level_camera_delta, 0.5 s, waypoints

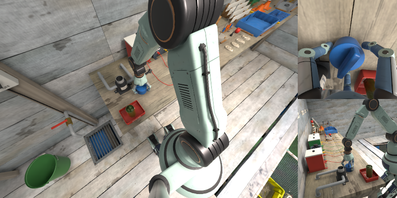R -55 617 406, 2 100 0, 22 -1 -97, 81, tips 0 -49 146, 42 24 146, -42 24 147. Base. Camera 645, 0 89 46, 100 0 0

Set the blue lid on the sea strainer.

R500491500500500500477t500528493i468481489m533481489 B500500500
